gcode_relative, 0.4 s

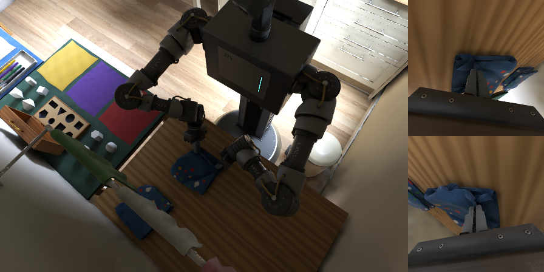R 390 -60 831, 46 32 -83, -88 9 -46, 3. L 393 70 831, 46 -34 -82, 88 8 46, 2. Base. Camera 618 267 1949, -25 -28 -93, -60 79 -8

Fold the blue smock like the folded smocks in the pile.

T1 G91 G1 X-1.1 Y-0.9 Z-4.9 A0.0 B0.0 C0.0 S0.0
T2 G91 G1 X-1.8 Y-0.3 Z-4.7 A0.0 B0.0 C0.0 S0.0
